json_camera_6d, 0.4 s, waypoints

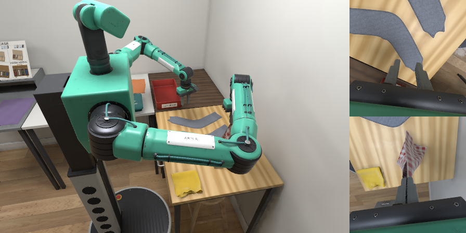R 283 21 996, 0 80 61, 98 -11 15, 1. L 69 -91 1343, 1 78 62, -87 31 -39, 33. Base. Camera 1739, -1 -79 -62
{"right": {"position": [0.283, 0.021, 0.996], "rotation": [-0.187, -0.595, 0.782, 0.982, -0.113, 0.149], "gripper": 0.001}, "left": {"position": [0.069, -0.091, 1.343], "rotation": [0.497, 0.536, -0.682, -0.868, 0.314, -0.385], "gripper": 0.033}, "base": [0.000, 0.000, 0.000]}

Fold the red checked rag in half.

{"right": {"position": [0.292, 0.088, 0.985], "rotation": [-0.188, -0.593, 0.783, 0.982, -0.112, 0.150], "gripper": 0.000}, "left": {"position": [0.107, -0.065, 1.314], "rotation": [0.443, 0.553, -0.706, -0.897, 0.279, -0.344], "gripper": 0.033}, "base": [0.000, 0.000, 0.000]}
